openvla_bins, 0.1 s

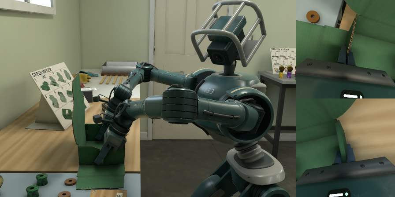R -206 157 1279, -49 86 15, -11 -23 97, 10. L -172 213 1058, -53 83 15, -11 -24 96, 3. Base. Camera 481, 2 -97 -23

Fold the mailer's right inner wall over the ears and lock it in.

128 128 128 128 128 128 20 128 128 128 128 128 128 0 128 128 128
